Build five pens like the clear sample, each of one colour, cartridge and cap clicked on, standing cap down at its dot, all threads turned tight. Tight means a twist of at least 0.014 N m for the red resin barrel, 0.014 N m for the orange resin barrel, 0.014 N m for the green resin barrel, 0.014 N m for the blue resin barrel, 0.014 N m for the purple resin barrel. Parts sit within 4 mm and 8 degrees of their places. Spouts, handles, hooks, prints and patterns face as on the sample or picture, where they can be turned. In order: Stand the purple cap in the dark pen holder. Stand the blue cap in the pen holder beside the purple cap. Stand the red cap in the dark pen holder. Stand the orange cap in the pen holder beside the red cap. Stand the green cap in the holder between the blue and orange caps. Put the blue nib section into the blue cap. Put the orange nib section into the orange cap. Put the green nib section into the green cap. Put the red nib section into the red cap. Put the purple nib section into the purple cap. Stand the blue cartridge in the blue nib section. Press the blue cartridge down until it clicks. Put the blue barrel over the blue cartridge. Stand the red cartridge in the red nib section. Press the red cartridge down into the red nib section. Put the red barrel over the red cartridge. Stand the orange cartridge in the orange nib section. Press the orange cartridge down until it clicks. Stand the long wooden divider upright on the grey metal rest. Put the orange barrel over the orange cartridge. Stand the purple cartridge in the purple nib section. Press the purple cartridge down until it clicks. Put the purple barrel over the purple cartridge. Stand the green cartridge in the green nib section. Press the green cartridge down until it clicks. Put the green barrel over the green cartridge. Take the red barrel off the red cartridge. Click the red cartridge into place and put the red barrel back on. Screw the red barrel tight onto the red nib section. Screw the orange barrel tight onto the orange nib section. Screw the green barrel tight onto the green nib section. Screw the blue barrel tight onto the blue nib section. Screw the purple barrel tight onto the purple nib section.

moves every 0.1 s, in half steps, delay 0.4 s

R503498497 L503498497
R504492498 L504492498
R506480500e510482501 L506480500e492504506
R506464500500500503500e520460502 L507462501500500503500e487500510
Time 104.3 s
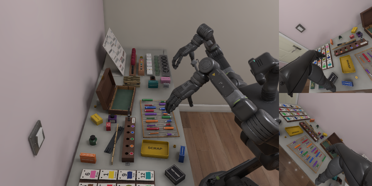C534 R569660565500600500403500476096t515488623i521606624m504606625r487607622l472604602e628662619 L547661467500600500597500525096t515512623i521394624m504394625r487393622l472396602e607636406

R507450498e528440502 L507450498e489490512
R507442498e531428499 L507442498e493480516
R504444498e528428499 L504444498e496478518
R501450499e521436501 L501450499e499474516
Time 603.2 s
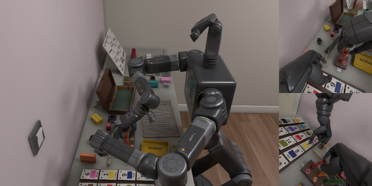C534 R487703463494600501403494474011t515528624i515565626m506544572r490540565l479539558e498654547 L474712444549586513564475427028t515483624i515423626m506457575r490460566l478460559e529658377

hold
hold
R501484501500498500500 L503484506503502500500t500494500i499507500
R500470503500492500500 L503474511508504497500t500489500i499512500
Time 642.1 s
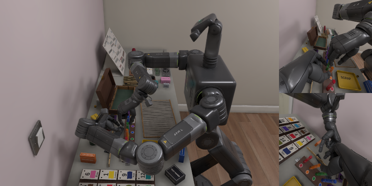C534 R487694475500600500401500486011t515529624i516565626m507543574r490540566l479539560e498650557 L477697472573567512516500401011t515471624i516434625m507456574r490460566l479461560e509666402

L513552504
L509526503
L503508503499500501500
hold
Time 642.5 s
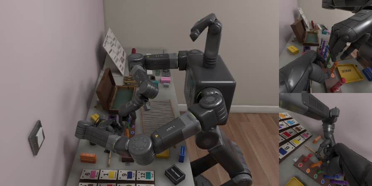C534 R487697476500600500400500491011t515529624i516565626m507543574r490540566l479539560e498652556 L480715476575566499499500400011t515471624i516434625m507456574r490460566l479461560e506673413

hold
hold
R500514503500502500500 L516510501
R500530503 L525522499
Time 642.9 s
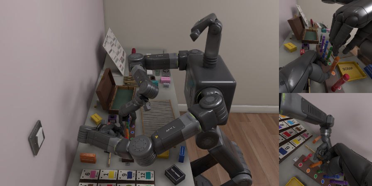C534 R487698476500600500400500491011t515529624i516565626m507543574r490540566l479539560e498652556 L480719476575567499499500400011t515471624i516434625m507456574r490460566l479461560e506674413

R501538501 L532530498
R503530500 L528524499
R503516503 L520516500
L509504503
hold
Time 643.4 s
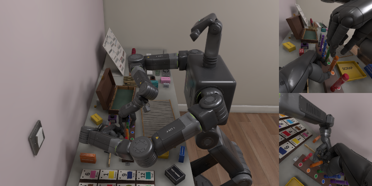C534 R487701476500600500400500492011t515529624i516565626m507543574r490540566l479539560e498655556 L483722476575567499499500400011t515471624i516434625m507456574r490460566l479461560e508677411

hold
hold
Rt500505500i500494500 Lt500496500i500503500
hold
